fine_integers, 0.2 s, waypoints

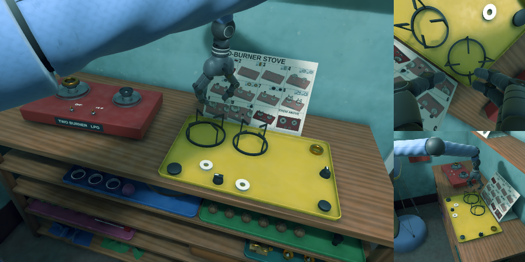R 860 -362 157, 0 1 -100, -63 78 1, 56, tips 0 -40 165, 15 39 166, -15 39 166. Base. Camera 13 -562 677, 75 23 -61, 33 -94 5
85980,-36233,15663,-10430,29611,141,5647,0,-3998,16538,1517,3929,16633,-1517,3868,16632,0,0,0

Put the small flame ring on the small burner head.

86653,-42535,14864,-10948,29400,125,5639,0,-3919,16532,1517,3873,16590,-1517,3879,16616,1,-2,0
